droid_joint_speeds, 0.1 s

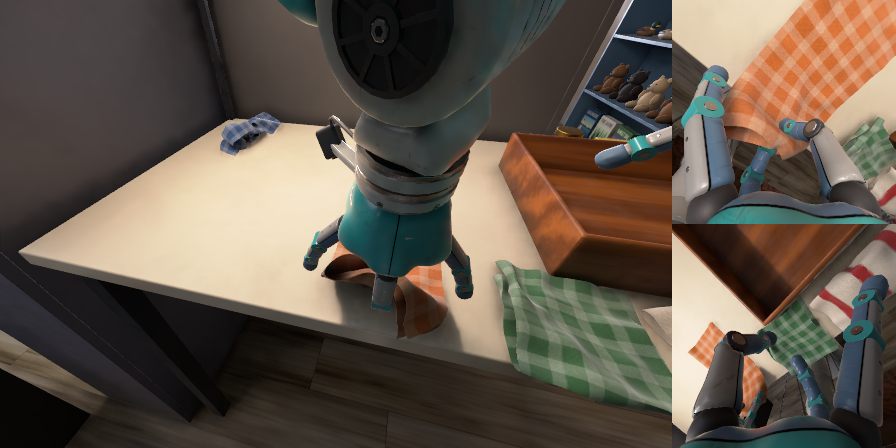R joints 102 68 -109 130 74 -58 -92, 401 -237 172, 28 0 -96, -96 2 -28, 26, tips 0 -20 123, 90 0 114, 0 20 123, -96 0 109. L joints 95 19 -103 112 -110 66 119, 334 17 71, 21 1 -98, 98 2 21, 0, tips 0 2 121, 75 0 122, 0 -10 120, -76 0 122. Torso joints 526. Base. Head 14 40. Camera 159 21 280, 74 19 -65, 25 -97 0

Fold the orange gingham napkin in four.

[0.00, 0.00, 0.00, 0.00, 0.00, 0.00, 0.00, 0.79, 0.000, 0.000, 0.000, 0.000, 0.000, 0.000, 0.000, 0.000, 0.000, 0.000, 0.000, 0.000, 0.00, 0.00, 0.00, 0.00, 0.00, 0.00, 0.00, 1.00, 0.000, 0.000, 0.000, 0.000, 0.000, 0.000, 0.000, 0.000, 0.000, 0.000, 0.000, 0.000, 0.000, 0.000, 0.000, 0.00, 0.00, 0.00]
